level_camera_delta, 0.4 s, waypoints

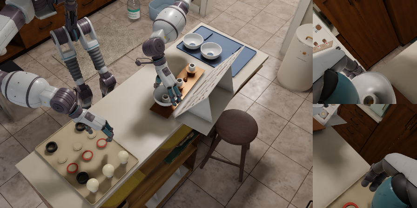R -265 1175 774, 2 100 0, 93 -2 -35, 74, tips 21 11 153, 34 105 155, 9 105 154. L 47 1158 1003, 0 100 0, -67 0 74, 119, tips 21 19 150, 30 -132 153, 6 -129 155. Camera 1267, 0 78 63, 100 0 0

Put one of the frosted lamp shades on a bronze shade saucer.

R500500500500500500501t500500500i500500500 L500501501500500500500t500505496i500490492m500491495
